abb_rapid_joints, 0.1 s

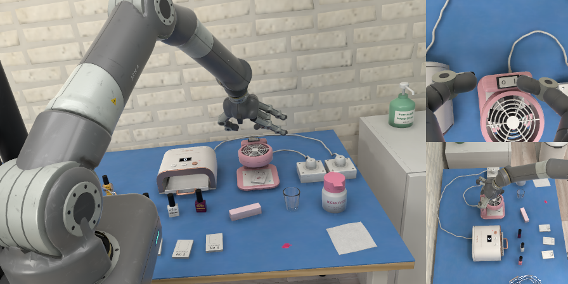R joints -73 55 -9 74 30 27 41, 340 764 917, 8 53 -85, 99 -15 0, 49, tips 0 -37 159, 30 125 157, 0 35 161, -30 125 157. Torso joints 792. Camera 331 -399 1437, -9 90 -43, 99 3 -13
MoveAbsJ [-73.2,55.2,-9.4,74.2,29.9,26.6,41.5], vmax, fine, tool0;
g_MoveTo 49.3;
Set_thumb [0.0,-37.4,158.9];
Set_index [30.3,124.7,156.8];
Set_middle [0.0,35.2,161.3];
Set_ring [-30.3,124.5,157.1];
Set_torso [792.0];

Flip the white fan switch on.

MoveAbsJ [-73.2,55.3,-9.4,74.1,29.9,26.6,41.4], vmax, fine, tool0;
g_MoveTo 49.4;
Set_thumb [0.0,-37.5,158.8];
Set_middle [0.0,35.1,161.8];
Set_ring [-30.3,124.6,157.4];
